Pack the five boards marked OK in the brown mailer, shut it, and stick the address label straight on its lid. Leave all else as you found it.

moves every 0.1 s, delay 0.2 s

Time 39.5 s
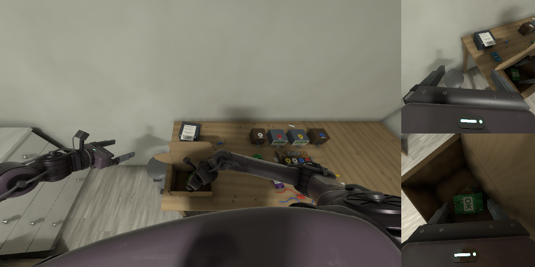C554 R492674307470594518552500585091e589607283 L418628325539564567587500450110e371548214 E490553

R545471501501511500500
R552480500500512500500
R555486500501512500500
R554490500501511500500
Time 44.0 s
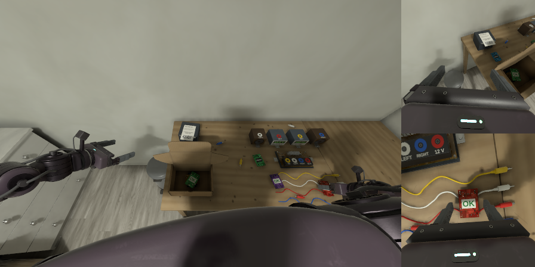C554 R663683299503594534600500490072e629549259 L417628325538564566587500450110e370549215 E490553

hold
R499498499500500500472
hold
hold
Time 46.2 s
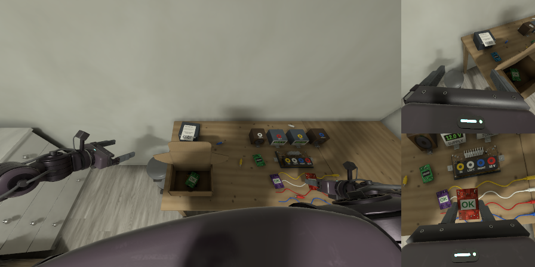C554 R627659299496588548600507495049e625524255 L417628325538564567587500450110e370549215 E490553

R446494502505499502500
R446495502
R445495502501500500500
R445495502501499499500
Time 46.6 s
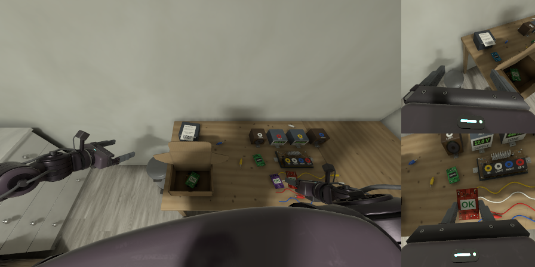C554 R602656300492583555599511497049e626526254 L418628325539564567587500450110e370549215 E490553

R446496502
R447496503500500499500
R447497503
R446498504501500499500
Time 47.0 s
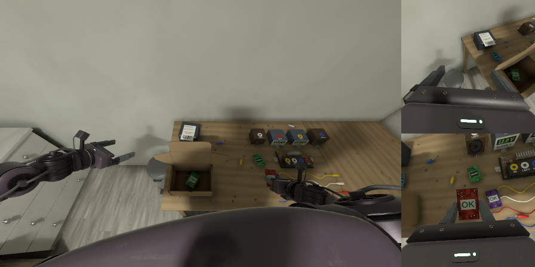C554 R578654301493582556599510498049e628535256 L418628325539564567587500450110e370549215 E490553

R446499504501500498500
R446499504
R447501503498500499500
R447503503495500498500e462574526
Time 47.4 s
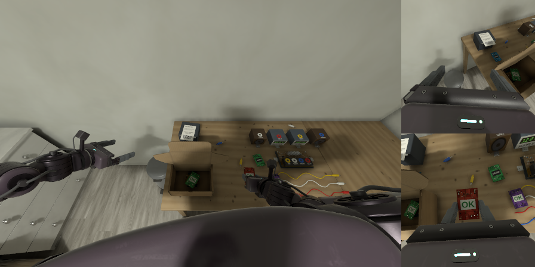C554 R553654304495582557600508497049e628560261 L418628325539564567587500450110e370549215 E490553

R446504502493499497500e453562536
R445506502492498498500e450550531
R445507502491498498500e449546515
R446507500490498498500
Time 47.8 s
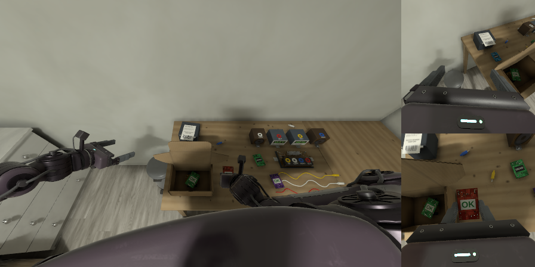C554 R530655305497586551600505497049e613591272 L418628325538564567587500450110e370548215 E490553

R447506499491499498500
R449504500493499498500
R455501502496499499500
R465499502
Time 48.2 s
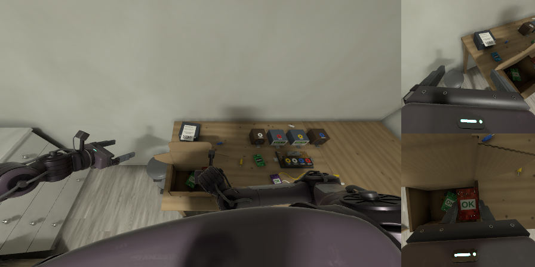C554 R506658306500592538600501499049e590610277 L418628325539564567587500450110e371548214 E490553

R482498500
R496498499500499501500
hold
hold
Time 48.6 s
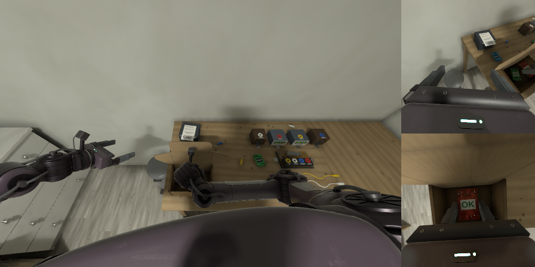C554 R491659307501594535600499500049e575615280 L418628325539564567587500450110e371548214 E490553

hold
hold
R501500500
R502500500
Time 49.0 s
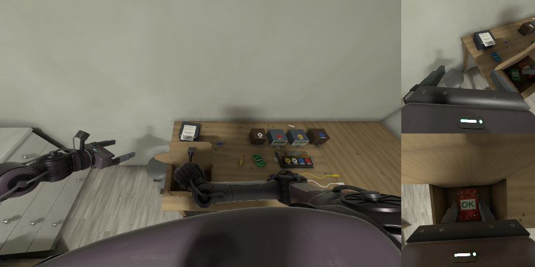C554 R490659307500594535600500501049e574615279 L418628325539564567587500450110e371548214 E490553

hold
hold
hold
hold
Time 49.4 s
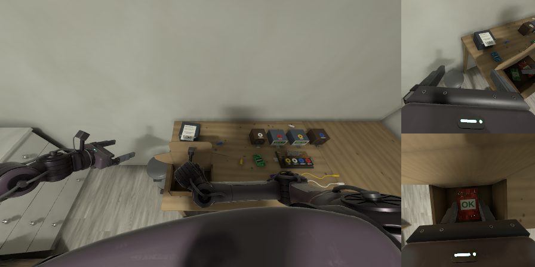C554 R490659307500594535600500501049e575615279 L418628325539564567587500450110e371548214 E490553

R501514499500501500500
R501528499
R501533498
R501531498
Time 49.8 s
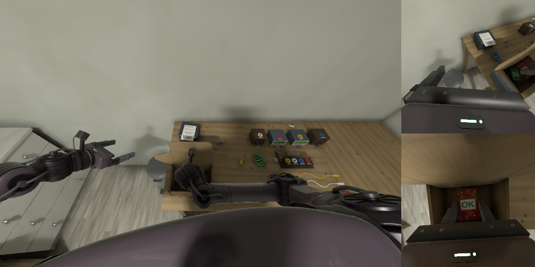C554 R490663307500594534600500500049e574616277 L418628325539564567587500450110e371548214 E490553

R501524499
R501516500500500500517
R501507499
hold
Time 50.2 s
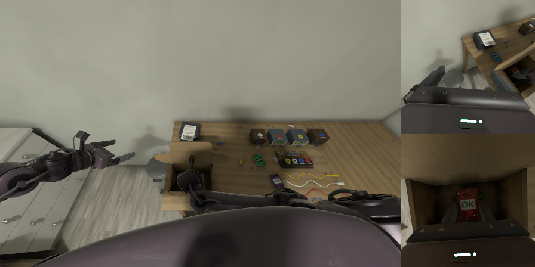C554 R490676307500594534600500500049e573621266 L418628325539564567587500450110e371548215 E490553

hold
hold
hold
R501497500
R502484500
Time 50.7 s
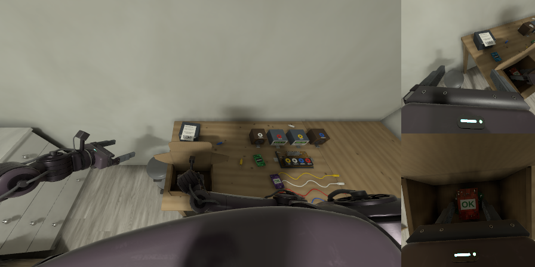C554 R490677307501594534600500500066e572621265 L418628325539564567587500450110e371548215 E490553

R505471499501499501506
R516464498502497501500
R528464497504497501500
R539474496508497502500
